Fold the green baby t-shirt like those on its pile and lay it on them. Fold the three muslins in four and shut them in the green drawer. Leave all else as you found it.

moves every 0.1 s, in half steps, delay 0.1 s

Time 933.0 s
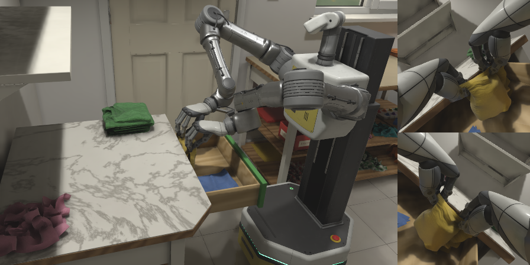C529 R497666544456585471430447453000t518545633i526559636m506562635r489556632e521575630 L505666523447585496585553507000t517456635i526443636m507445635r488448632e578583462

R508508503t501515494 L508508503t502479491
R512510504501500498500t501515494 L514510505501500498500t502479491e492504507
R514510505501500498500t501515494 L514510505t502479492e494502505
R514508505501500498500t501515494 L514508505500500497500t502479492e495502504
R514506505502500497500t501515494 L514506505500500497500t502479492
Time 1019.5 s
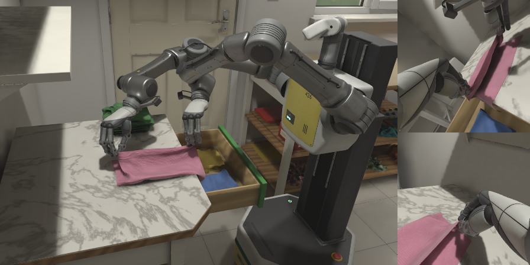C529 R446650483503592460425476439000t518545632i525559634m506563636r489557631e505600594 L505650502508590457529539587000t518453635i524443637m507446635r489449631e556561496

R496518522494500498500t501513495 L495518519497500498500t503477491
R498516519t501513495 L497516518498500499500t503477491
R497514518497500498500t501513495 L498516516497500500500t503477491
R498514516t501513495 L499516514497500500500t503477491
R499514514497500500500t501513495 L497516513t503477491
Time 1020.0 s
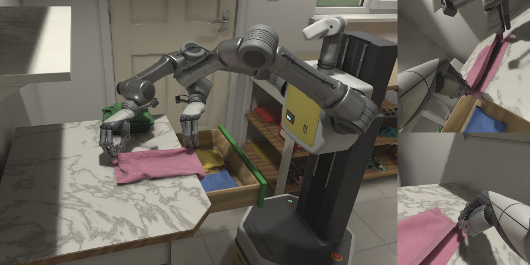C529 R445655488505590456424475440000t518545632i525559634m506563636r489557631e503606600 L504654507510588454529542586000t518453635i524443637m507446635r489449631e553567502

R499512512497500500500t501513495 L498514509498500499500t503477491
R500510507t501513495 L500510507t503477491
R501506506t501513495 L502506504t503477491
Rt501513495 L503502502t503477491
R503500500t501513495 Lt503477491
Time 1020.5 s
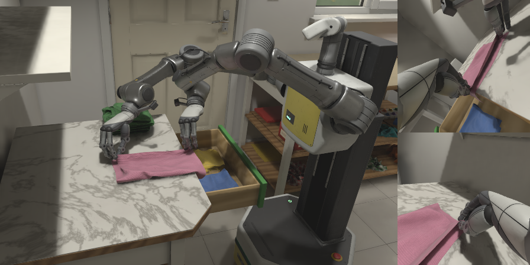C529 R444658491505589455424474440000t518545632i525559634m506563636r489557631e502610604 L503658509510588453529543586000t518453635i524443637m507446636r489449631e551570505

Rt501513495 Lt503477491
Rt501513495 Lt503477491
Rt501513495 Lt503477491
Rt501513495 Lt503477491
R502498501502502501500t501513495 L502500501t503477491
R499500502504502501500t501513495 L500502503503502502500t503477491
R499500502509502502500t501513495 L502504504508502503500t503477491
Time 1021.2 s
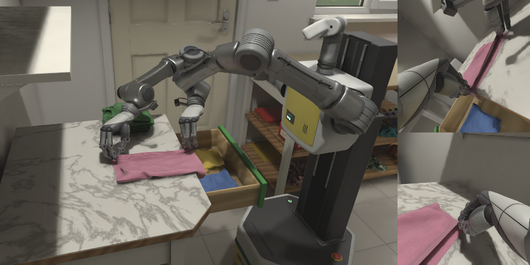C529 R444658491504589456424474440000t518545632i525559634m506563636r489557631e503609603 L503658510510588453529543586000t518453635i524443637m507446636r489449631e551570505

R499502502513504503500t501512495 L502504504512500504500t502478491i498515494
R499498502513504503500t501512496i499493498 L502502504512500504500t501486494i499510496m499503498r500497500
R499500502513504503500t500511496i499494498m500494497 L502502504512500504500t500495498i500506498m500501499
R499498502510502503500t500506498i499497499m500496498r500502500 L503500502509500502500t499504499i500498499m500495499r500493500
R502498501t499497500i500503500m500500499r500506500 L503500502506500502500t500501500i499502499m500498500r500497500
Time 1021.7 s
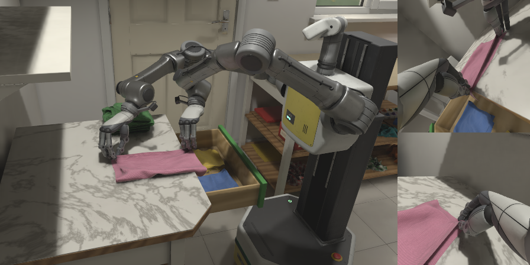C529 R443659492502593464423479440000t518545632i525558634m506563636r489557631e503604600 L502659511507592460529536589000t518454635i525443636m506446636r489447631e551569502

R502498501503500502500t498490502i500508501m500503500r500509500 L503498502504500501500t500504499i499499498m500497499r500495500
R501498506503500502500t498491502i500506501m500502500r500506500 L502498504t500502499i499501498m500499500r500498500
R501496508t498490501i500507501m500505500r500506500 L498496506t499505499i499496499m500496500r500495500
R499494512t499497500i500502500m500502500r500503500 L498494509t500502500i500498500m500498500r500498500
R499494514503500500500t499496500i500505500m500505500r500505500 L497492513502500501500t499504500i500495501m500495500r500495500
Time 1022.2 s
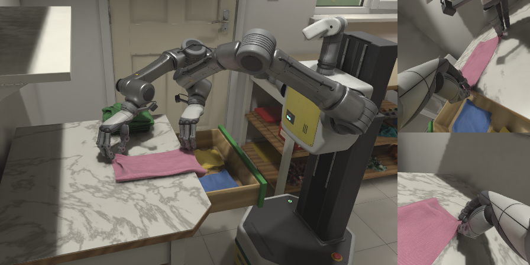C529 R442659493501594467423479439014t516535634i524565635m507565635r489566631e504602600 L502659512506593464528533590002t517459634i524441634m507441635r489440631e551569501

R498492516504500501500t500499500i500502500m500502500r500502500 L498492516506500502500
R497488518506500502500t499496500i500504500m500504500r500504500 L498490516506500502500t499506500i500494500m500494500r500494500
R497484518508502503500t500498500m500502500r500502500 L496484515508502503500t500502500i500498500m500498500r500498500
R499476514512504504500t500497500i500503500m500503500r500503500 L497474513512508504500t499504500i500495500m500496500r500496500e510480490
R500464510516508505500 L500466510515512504500t499506500i500493500m500494500r500494500
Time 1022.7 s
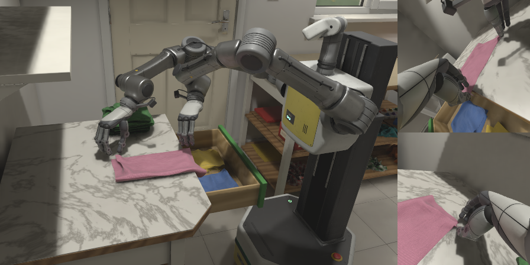C529 R440657498499596472423481439024t515530634i525571635m507571635r489572631e504598601 L500657517504595468529529591014t516465634i524434635m507434635r489434631e552567501

R501458508518508503500e513452473 L500460507518512503500r500494500
R501460506515508504500 L499462504515510504500t500501500i500499500m500499500r500499500
R501470506510504503500 L500470503509508502500t500502500i500499500m500498500r500498500
R500480503506502502500 L500482503504504501500
R500490503 L502490501503502500500
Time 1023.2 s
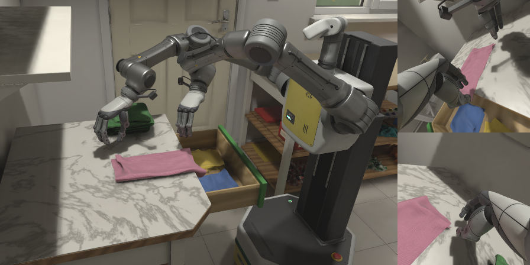C529 R440648501495598483420486442027t515529634i525572635m507572635r489573631e507588597 L500648519500598479537520591025t515470634i524429635m507429635r489428631e556560495

hold
L503498500
hold
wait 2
R504498498 L502500497
R505498496 L504500495
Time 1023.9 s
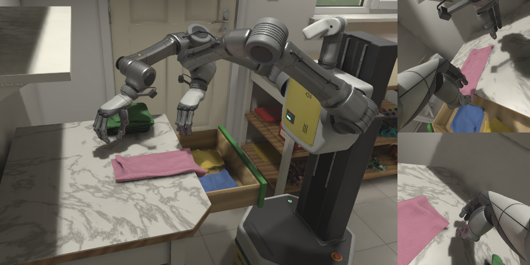C529 R440648501495599484420486442027t515529634i525572635m507572635r489573631e507588597 L499648520500598480537519591028t515471634i524428635m507427635r489427631e556560495

hold
hold
hold
B498500500
B488500500
B472500501
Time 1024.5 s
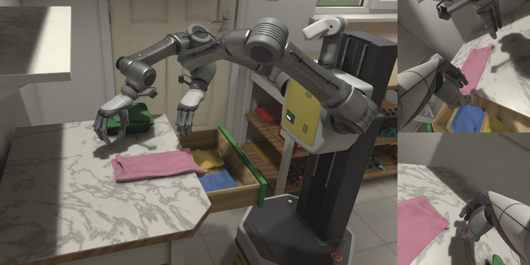C529 R440648501495599484420486442027t515529634i525572635m507572635r489573631e509588598 L500648519500598480537519591028t515471634i524428635m507427635r489427631e558560495

B457500502
L512490501500500503500 B448499502
R507492500 B448499502
B454499502
B469500501
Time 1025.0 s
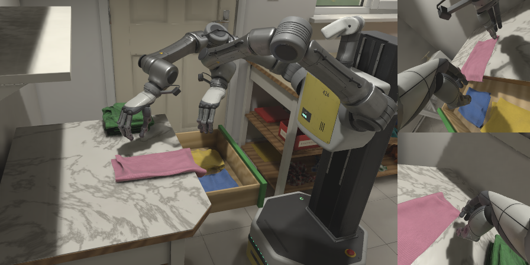C529 R461647507495598484420486441027t515529634i525572635m507572635r489573631e527587604 L521647526499598480536519591028t515471634i524428635m507427635r489427631e577560501

L495504496 B486500500
hold
hold
hold
hold
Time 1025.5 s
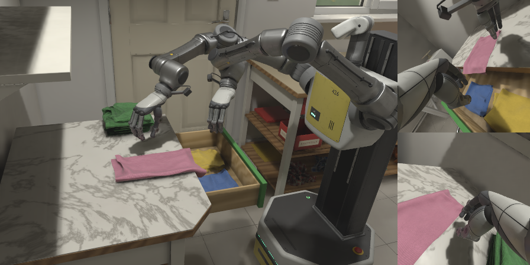C529 R467649508495599484420487441027t515529634i525572635m507572635r489573631e534588606 L526649527500598480536519591028t515471634i524428635m507427635r489427631e584560503

hold
hold
hold
hold
hold
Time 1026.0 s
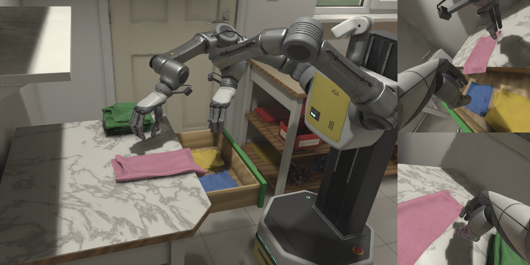C529 R468648509495599484420486441027t515529634i525572635m507572635r489573631e534588606 L527648528500598480536519591028t515471634i524428635m507427635r489427631e584560503

hold
R504496501t500499500i500501500m500501500r500501500 L504496495499504502500t500501500i500499500m500499500r500499500
R506494505500502503500t500498500i500502500m500502500r500502500 L504494491499508502500t500502500i500498500m500498500r500498500
R511488509501502506500m500502500 L508490483498514506500i500498500
R516482512501504508500t500498500i500502500r500502500 L509486474497522508500t500502500i500498500m500498500r500498500
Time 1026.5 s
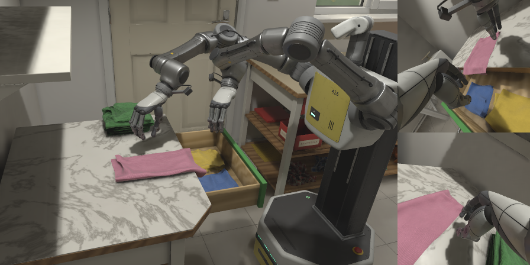C529 R468647509494599484420486441029t515528634i525573635m507573635r489574631e535587606 L527648527499598479539520590029t515472634i524427635m507426635r489426631e585559503

R521480516501504511500t499497500i500503500m500503500r500503500 L510484467496528509500t500503500i500497500m500497500r500497500
R523480515503506512500t500498500i500502500m500502500r500502500 L511484463494530511500m500498500r500498500
R528484516503506512500t499496500i500504500m500504500r500504500 L510488460494532511500t499504500i500496500m500497500r500497500
R532488514503506512500t500498500i500501500m500502500r500501500 L512490459494532511500t500502500i500498500
R536492512499504512500t499496500i500504500m500504500r500504500 L510494457494534511500t499504500i500496500m500496500r500496500
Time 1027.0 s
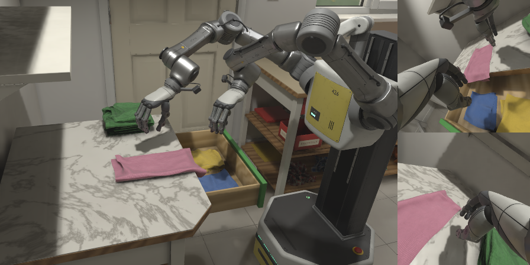C529 R472643513484598485419479445036t514525634i525577635m507577635r489578631e539575609 L529645519485596477557527577037t514475634i525423635m507423635r489422631e592552494

R540496510497502510500t500498500i500501500m500501500r500501500 L510500454494532511500t500502500i500499500m500498500r500498500
R543500513496502512500t499496500i500504500m500503500r500504500 L509504452494532511500t499504500i500497500m500497500r500497500
R547500514496502512500t500498500i500501500m500501500r500501500e531452489 L509506449494532511500t500502500m500499500r500499500
R553500513494502511500t499496500i500504500m500504500r500504500 L509506446494532511500t499503500i500496500m500497500r500497500
R555500514494502511500t500499500i500501500m500502500r500501500 L507508448491534511500t500501500i500498500m500498500r500498500e527500445
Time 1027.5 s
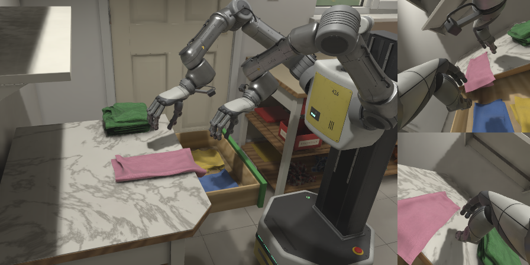C529 R481643517473595482421468447044t514520634i525581635m507581635r489582631e547561608 L530645507470593479574537556045t514480634i525419635m507419635r489418631e600548480

R553502516493502512500t499497500i500504500m500504500r500504500 L504512455491534511500t499503500i500497500m500496500r500496500e525506448
R552500515491502511500t500499500i500501500m500501500r500501500 L502512464494532511500t500502500i500499500m500499500r500498500e519512449
R553502510493502510500t499497500i500503500m500503500r500503500 L498512473496528509500t499503500i500497500m500497500r500497500e512518451
R554504506496500509500t500499500i500501500m500501500r500501500 L496512479497524508500i500499500m500499500r500499500
R556514500496500509500t500497500i500503500m500502500r500503500 L492514484497518508500t500502500i500498500m500498500r500498500
